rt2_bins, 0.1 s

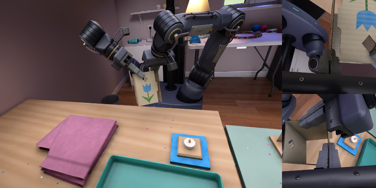R 446 -13 236, -16 66 -73, 69 61 40, 1. L 372 11 212, -36 -39 -85, 64 -77 8, 1. Base. Camera 900 202 463, -76 -38 -53, -38 92 -12

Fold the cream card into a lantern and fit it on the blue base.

0 127 129 127 127 127 130 255 128 128 128 128 128 128 255 128 128 128
